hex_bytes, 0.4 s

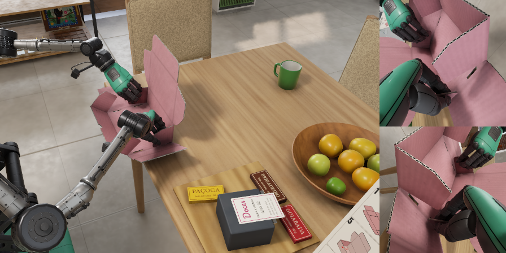R -82 800 862, 49 85 21, -40 1 92, 0, tips 14 35 124, 21 49 125, 4 51 124, -12 52 121, -28 51 110. L -178 801 1068, 48 84 24, -44 0 90, 0, tips 14 -36 124, 21 -48 125, 4 -51 125, -13 -51 122, -27 -51 109. Base. Camera 1591, 2 65 76, 100 -3 0

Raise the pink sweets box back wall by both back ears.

81B7FA83580D7A9814FFF81D89D7AA7F67B37DD7FF7CD7ED8097F87F18017F77F48077FA83D80C7B4803FFD8177737B37FA8517DF8008227F680980C7F0800800800800800800
